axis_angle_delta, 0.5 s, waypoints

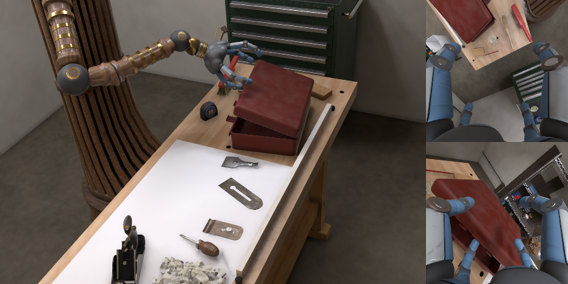R 776 -91 247, 83 31 -47, 35 -94 0, 135, tips 0 -77 178, 77 0 179, 0 77 179, -80 -1 179. L 796 267 539, 1 -1 -100, -95 -30 0, 195, tips 0 110 179, 110 0 179, 0 -110 179, -110 0 179. Camera 1498 -1628 1215, -41 68 -61, 89 45 -9

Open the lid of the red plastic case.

right position: 6.7 1.0 10.5; rotation: 0.35 -0.94 0.01 5.7; gripper: 13.5; thumb: 0.0 0.0 0.0; index: 0.0 0.0 0.0; middle: 0.0 0.0 0.0; ring: 0.5 0.0 0.0
left position: 0.0 0.0 0.0; rotation: -0.88 -0.47 -0.09 0.1
